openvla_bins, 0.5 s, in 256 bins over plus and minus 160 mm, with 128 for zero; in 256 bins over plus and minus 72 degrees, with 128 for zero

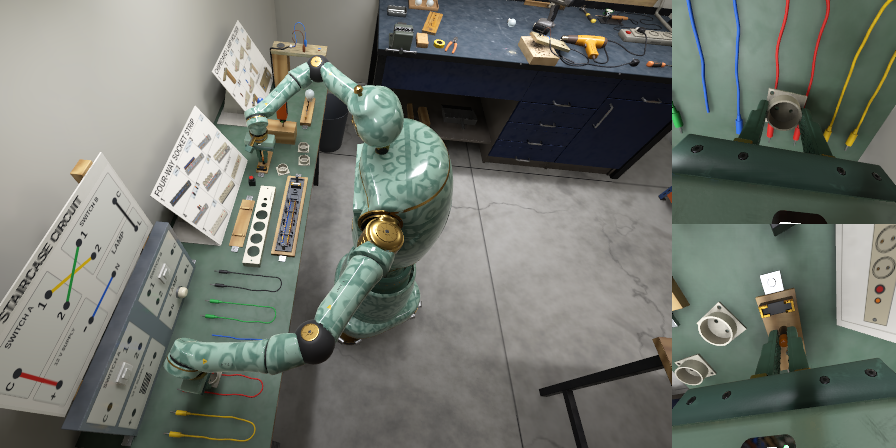R -303 -270 1428, -6 55 83, -100 -10 0, 11. L -344 415 936, -5 56 83, -17 81 -56, 41. Base. Camera 1085, 6 -56 -83

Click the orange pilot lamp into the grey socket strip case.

150 128 90 128 128 128 0 128 128 128 128 128 128 72 128 128 128
